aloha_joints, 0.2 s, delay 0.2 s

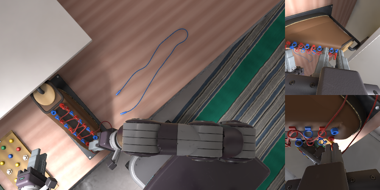R joints -40 45 19 120 -15 -51 114, 362 139 959, 41 61 -68, -69 -28 -66, 5. L joints 34 18 28 109 -99 -52 149, 457 262 1108, 57 -56 -60, 70 -5 71, 21. Torso joints 807. Base. Camera 258 -5 2266, 8 -9 -99, -73 -69 0
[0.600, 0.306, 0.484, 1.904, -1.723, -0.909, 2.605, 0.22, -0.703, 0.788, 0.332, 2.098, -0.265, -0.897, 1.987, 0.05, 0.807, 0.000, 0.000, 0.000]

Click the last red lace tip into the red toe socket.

[0.600, 0.306, 0.484, 1.903, -1.723, -0.909, 2.605, 0.22, -0.685, 0.811, 0.331, 2.073, -0.283, -0.894, 1.986, 0.00, 0.807, 0.000, 0.000, 0.000]
